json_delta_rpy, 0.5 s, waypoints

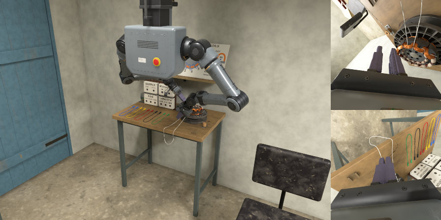R 239 -28 145, 20 57 -80, 7 80 59, 3. L 447 28 191, 4 -71 -70, 74 49 -46, 20. Base. Camera -1244 -782 869, 80 47 -37, 50 -86 0

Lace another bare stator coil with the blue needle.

{"right": {"position": {"x": -122.4, "y": -12.9, "z": -12.7}, "rotation": {"roll": -9.6, "pitch": 10.3, "yaw": -1.1}, "grip": 0.01}, "left": {"position": {"x": 0.9, "y": -0.6, "z": 0.5}, "rotation": {"roll": 17.8, "pitch": -34.8, "yaw": -46.4}}, "base": {"forward": -0.1, "left": 0.1, "turn_left": 0.0}}
